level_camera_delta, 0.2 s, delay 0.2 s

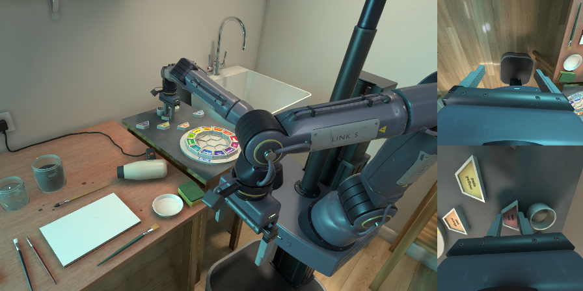R -183 701 1303, -1 100 0, -72 -1 69, 34. L 87 442 362, 0 100 0, -60 0 80, 110. Base. Camera 720, 6 55 83, 99 -10 0

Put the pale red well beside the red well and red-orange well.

R531475476499527499495 L500500500500500500500
